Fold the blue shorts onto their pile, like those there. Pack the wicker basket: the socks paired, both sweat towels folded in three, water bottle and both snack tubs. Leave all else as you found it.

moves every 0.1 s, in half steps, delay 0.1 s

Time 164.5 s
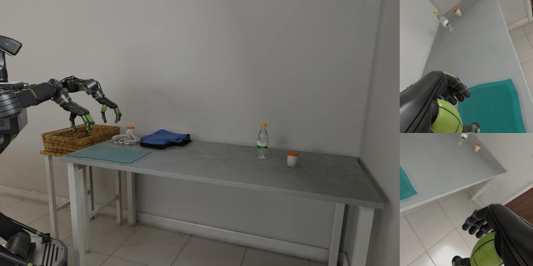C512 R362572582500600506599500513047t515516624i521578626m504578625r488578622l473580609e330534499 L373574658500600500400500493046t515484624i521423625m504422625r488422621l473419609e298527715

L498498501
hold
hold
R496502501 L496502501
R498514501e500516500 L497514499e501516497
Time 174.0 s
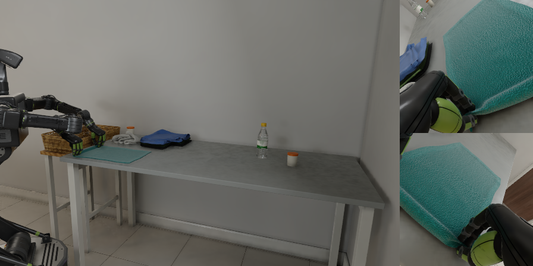C512 R317627668502600507599499485002t515535624i521552625m504552624r488548621l473550610e339572610 L335627713501600503403500526003t515469626i521452625m504450625r488452622l473451609e241560742

hold
Rm501491496 Li499523488
Rt506540477i497478489r500499500l500499500
Rm502490496
R501504496t506541477 L500502500
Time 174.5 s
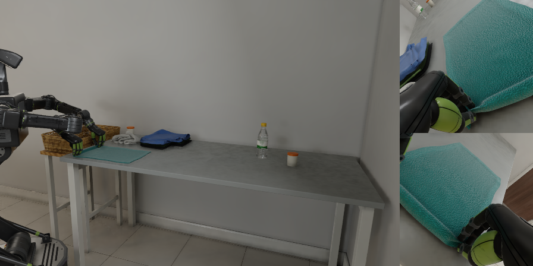C512 R317627668502600507599499485001t515537624i522552625m504553624r488548622l473550610e339572610 L334626713501600503403501526001t515466625i521449626m502450626r488453622l473451609e241560742

R501498496 L500496500
R503488497i497477489m500490495 L504486499
R505476496 L506476498
R508466493 L507466496
R510460492503502501500m499490495 L510460492t506455475
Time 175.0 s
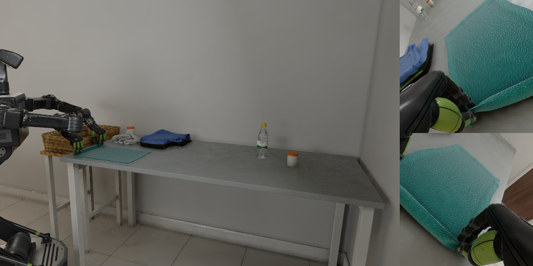C512 R318623667501600507599500485000t515538624i521553626m505552624r488547622l473549610e341569609 L336623712501600503403500525001t515466625i521449626m502451626r488453622l473451609e242559742

R514458491503502503500 L516456492503500501500
R520458491504500505500e518466484 L520458491504500505500
R526462489504500505500i498475488m502490495e522454478 L526462489504500507500
R530466488506502504500e521448476 L530466488504500505500
R531470485504502505500e522448472 L532470487504500505500
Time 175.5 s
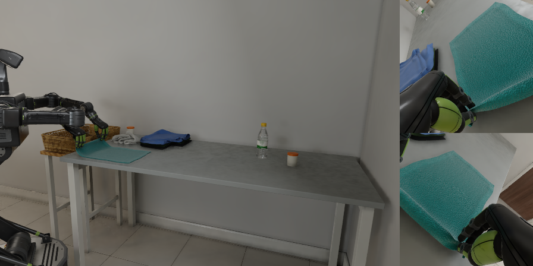C512 R324613666498599510599504484000t515538624i521553626m505551624r488547622l473549610e346559604 L342613711497600506403496525001t515466625i521449626m502451626r488453622l473451609e249556741

R534474487502500506500e520460472 L532472487e542484494
R535478486502500506500e509484484 L535474486503500503500e544482492
R537480485e515476470 L539478485503500503500
R539484483501500504500e513464470 L541484484503500503500
R540484482501500504500e513458468 L539484485503500503500
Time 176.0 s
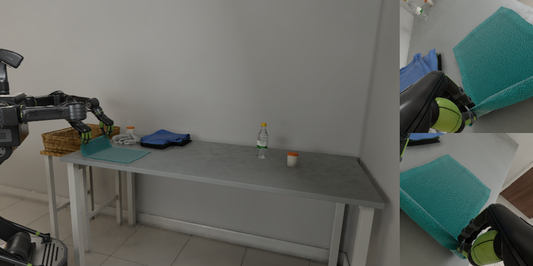C512 R334608662494599512598508483000t516538624i521553626m506551624r488547622l473549610e351550595 L352607707493599508404492525001t515466625i521449626m502451626r488453622l473451609e261553739

R541488484499502504500e509462472 L540486487501500504500m503512493
R539496485500502506500e509476472 L540496487502500506500
R539504485500502506500t505540477e509492472 L539506485504500505500
R541510484500502506500 L541510484504498505500
R541518484500502506500 L539516485502498506500
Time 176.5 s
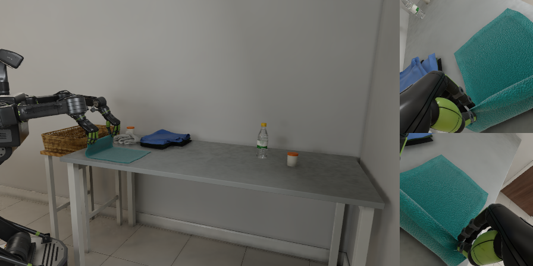C512 R345608659489599512597514481000t516539624i521554626m506551624r488547622l473549610e354545587 L363607704488599510404486524001t515466625i521449626m502451625r488453622l473451609e274552734

R539520485500502506500 L540518487501500504500e548498473
R534522487500502506500 L534522489502500506500e540504476
R528524489500502506500 L528522491502500506500e539512477
R525528492500502506500e506532485 L525528492502500506500e535510478
R520536491500502506500e506544487 L521536493502500506500e533518478
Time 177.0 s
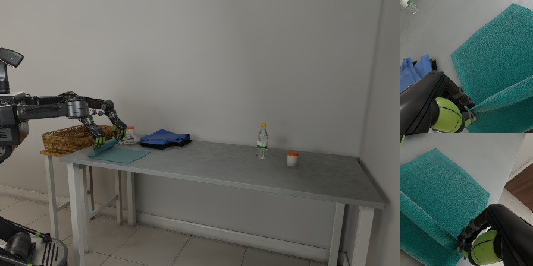C512 R354613657483598512596519480000t516539624i521553626m506551624r488547622l473549610e356548583 L371613702484598511405481524001t515466625i521449626m502451625r488453622l473451609e283553728

R518534492500502506500 L517532494502500506500e528516478
R515530493 L513528494504500505500e525512481
R509528495499500504500 L509526495503500503500
R503520497 L505518496501498502500
R501506497 L502506499501498502500
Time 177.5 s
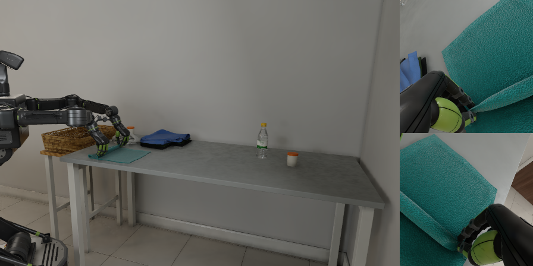C512 R357622656478597512595524479000t516539624i521553626m506551624r488547622l473549610e356557580 L375622701479597513406476524001t515466625i521449626m502451625r488453622l473451609e290557723

L499504498
hold
R499500498
hold
R501498497499500498500t504532483i498482491m499495497r499504501l499504500 L501496497499502496500t505462482i498518492m503507496r499496501l498496501
R503498497498502494500t501509495i499501498m498510500r499515502l497515502 L503496497497502492500t502486494i500497499m501491500r498485502l497486502
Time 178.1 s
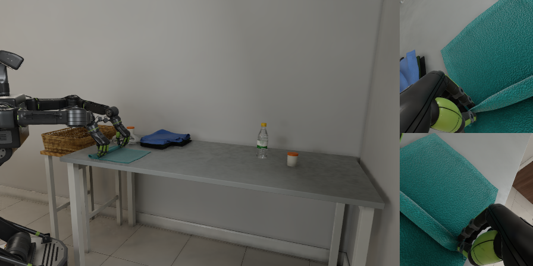C512 R358623656479597512595523479000t516539624i522553626m505551624r487548622l472550610e356557580 L375622701479597512406477523001t515466625i521449626m503451625r488452622l472450609e291558723

R505496496497502492500t499483501i499520500m498523501r499525502l498523501 L506496498499500492500t500512499i500481501m501478501r499473501l499474501
R505496496497500491500t499474502i499523500m499520501r500524499l501523500 L508496497499500492500t499520500i499477500m500474500r499472500l502474499
R505496496499500490500t500473502i499522499m500517501r501516499 L507496496497500491500t499525500i499478498m501479499r501483498
R505496496499500490500t500488500i499509499m500508500r501508498l502508498 L504496494497500491500t500512500i499488499m501490499
R507496496497500491500m500504500l501505499 L504496494499502490500t500503500i500495500
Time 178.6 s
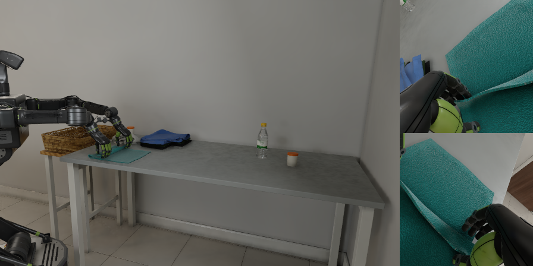C512 R360623655487599510596515478048t515515625i521579625m504577626r487577622l472577610e356556582 L378622700487599510404485524049t515486624i521422625m504422625r487422622l473421609e289559724

R507496496497500491500t500501500 L506496494499502490500t500499500m500501500l500499500
R507496496497502492500r500501500 L504498494497500492500i500501500
R506496498497502492500i501499500 L505496496497500492500t500499500
R506496498497500491500 L507496496497500491500
R505496496497500491500 L507496496499500490500
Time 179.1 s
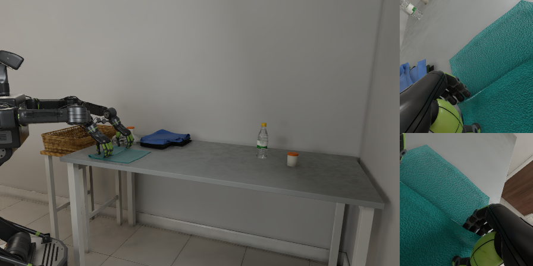C512 R362623655494600507597508477047t515516625i521578625m504578625r487578622l473581609e356555583 L380622699494599509403493525047t515485624i521422625m504422625r487421621l473420609e288560725

R504496494498500494500
L501496496499500498500
hold
hold
R505494496499500498500 L505494496501500497500
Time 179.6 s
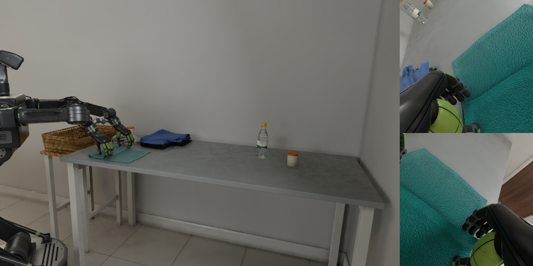C512 R363622654497600506597504477047t515516625i521578625m504578625r487578622l473581609e355555584 L381622699498600508403496525047t515484624i521422625m504422625r487421621l473420609e287560726

R515488493 L514488491
R528482489 L525482487503496497500
R535478486497500499500 L534478482506494498500e531484473
R543476484 L542478480508494497500
R551478483497500497500 L547480478507494496500
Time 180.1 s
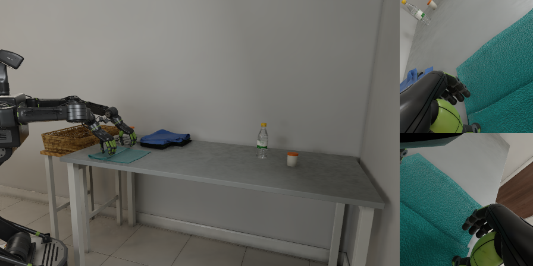C512 R371618652499600504597502477047t515516625i521578625m504578625r487578622l473581609e356551581 L388617696500599511402498522047t515484624i521422625m504422625r487421621l473420609e293558720

R552488480495500497500 L547490478507492496500
R553490482 L549488477506492494500
R555496482 L553496476507492496500
R561500480 L559502474507492496500
R563508479 L562508471508492497500
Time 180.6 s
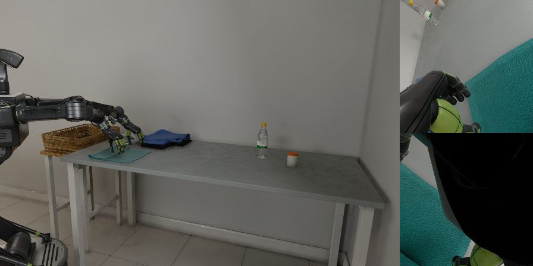C512 R387617648500600502597500477047t515516625i521578625m504578625r487578622l473581609e357550577 L403617691503599517401500515047t515484624i521422625m504422625r487421621l473420609e305558707

R561512480499502498500 L559510474508492497500
R547516484 L545516477508494497500
R534520489500500500500 L532520483505494496500
R518528492 L516528492503496497500
R507534496 L506536498
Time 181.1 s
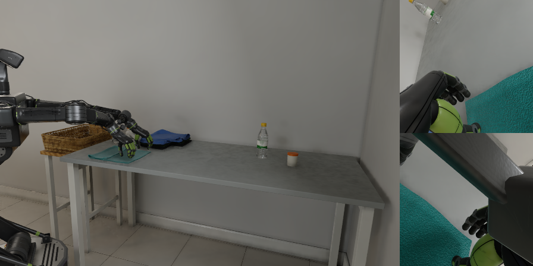C512 R399622644500600502597501476047t515516625i521578625m504578625r487578622l473581609e358554576 L415622686503598522400501509047t515484624i521422625m504422625r487421621l473420609e314563686

R500534500 L500534500
R498524501 L497524499
R498512501 L496510499
L494510500
hold
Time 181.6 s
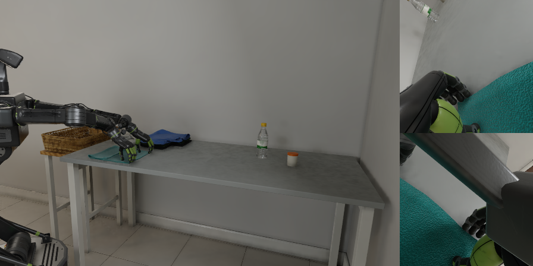C512 R399627644500600502597500476047t515516625i521578625m504578625r487578622l473581609e357556577 L415626685504597522400502509046t514484624i521422625m504422625r487421621l473420609e315567681

Li501500500
Rt501505500i500496500m500495500r500495500l500496500 Lt501495500i501505500m500504500r500505500l500505500
R496508499 L494508502i500505500
R494508500i500496500m500495500r500495500 Li500505500m500504500r500505500
R494508500t501505500i500496500m500495500r500495500l500496500 L493508504t502495500i500505500m500504500r500505500l500505500
Rt501505500i500496500m500495500r500495500 Li500505500m500504500r500505500l500505500
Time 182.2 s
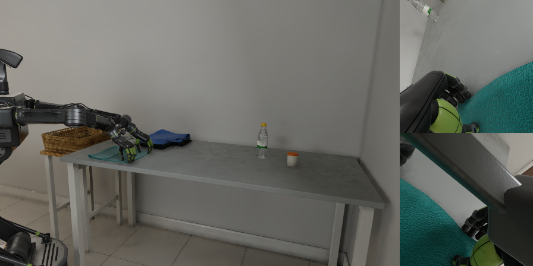C512 R399627644500600502597501476041t514518624i521574625m504573625r487574622l473577609e357556577 L415626685504597522400502509041t513482624i521426625m504426625r487426621l472424609e315567682

R496508499i500496500m500495500r500495500l500496500 L492508503t501496500i500505500m500504500r500505500l500505500
R494508500t501505500i500496500m500494500r500495500l500496500 Lt501501500i500506500m500504500r500505500l500505500
R494508500t501505500i500496500m500494500r500495500l500496500 L492508503i500506500m500504500r500505500l500505500
R494508500t501505500i500496500m500494500r500495500l500495500 L492508503i500506499m500504500r500505500l500505500
R493508498t501505500i500496500m500494500r500495500l500495500 L492508503i500507499m500504500r500505500l500505500
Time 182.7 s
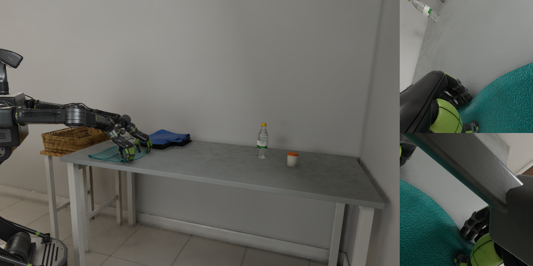C512 R398627644500600502597501476030t514521624i521568625m504565626r487566622l472571609e357556577 L414626685504597522400502509033t514480624i521432626m504433625r487434621l472432609e314566685

R493508498t501506500i500496500m500494500r500495500l500495500 L491508503m500504500r500505500l500505500
R495510497t501505500i500496500m500494500r500495500l500494500 L491508503i500504500m500504500r500505500l500505500
R496510499t501506500i500496500m500494500r500495500l500494500 L491508503i500504500m500504500r500505500l500506500
R496510499t501506500i500496500m500494499r500495500l500494500 L490508501i500504500m500504500r500505500l500506500
R493510498t501504500i500495500m500494499r500495500l500494500 Li500505500m500504500r500505500l500506500
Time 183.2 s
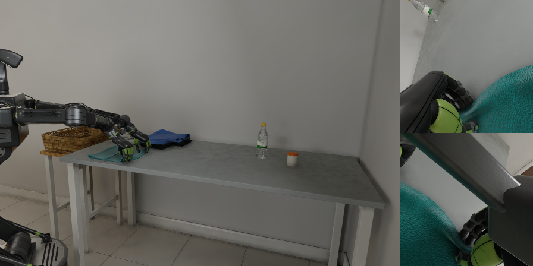C512 R396627645500600502597501476017t514526625i521561625m504555626r487557622l472561610e357556577 L413626686504597522400502509025t514479624i521439625m504439625r487443622l472441609e313566688

Rt502501500i500495500m500494500r500495500l500494500 L492508503i500505500m500505500r500505500l501506500
R495510497i500495500m500494500r500495500l500494500 L491508503i500506499m500505500r500505500l501506500
R493510498t501500500i500495500r500494500l500494500 Li500507499m500505500r500505500l501505500
Ri500495500l501494500 L490508501i500506499m500505500r500505500
R494510500i500494500 Li500505500m500505500
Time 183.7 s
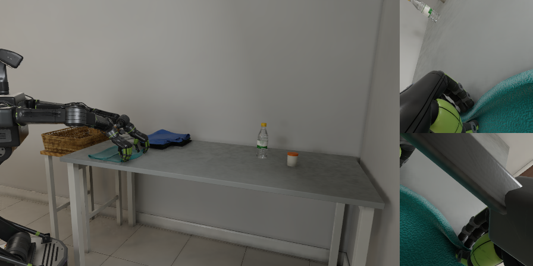C512 R396627645500600502597500476008t514528624i521554626m503549627r487549622l472552610e357556577 L413626686504597522400502509018t514479624i521445625m504447625r487450622l473450610e313566690

R494510500i500494499 Li500505500m500505500
Rt501504500i499498500 Li500505500m500505500
Rt502519495i499492496m501493496 Lt501495500m500501500
Rt504534487i498484492m502489494 Lt502478496i499509496m500504497
Rt506543479i498478489m502486492 Lt504464489i498516492m501507495
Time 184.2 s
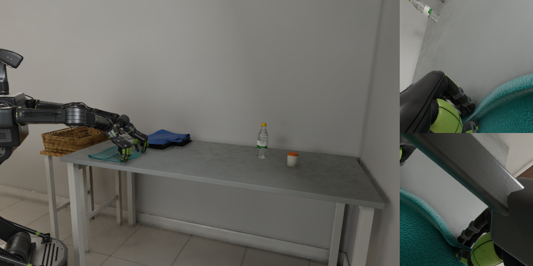C512 R396627645500600502597500476004t514530624i521549625m504549626r487547622l473549610e357556577 L412626686504597522400502509012t514479624i521451625m504452625r487453622l473451609e312566690

Rt506542479 Lt506456481i498522489m501511494
Ri498477488 Lm501511495
Rt506540479i498476487 L496506501t507462482
Rt506541479i498475487 Lt507460481i497519489
R497504497499500498500 L497502503
